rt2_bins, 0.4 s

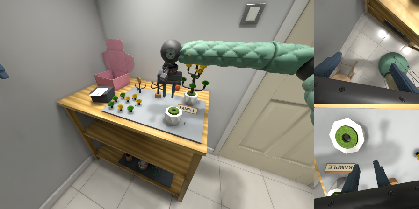R 638 -49 140, 4 -1 -100, 15 99 0, 32. L 520 633 283, 0 0 -100, 0 -100 0, 110. Base. Head 1 35. Camera 146 5 420, 82 1 -57, 1 -100 0

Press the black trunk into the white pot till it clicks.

0 193 150 146 126 118 79 184 128 128 128 128 128 128 0 128 128 128 128 128
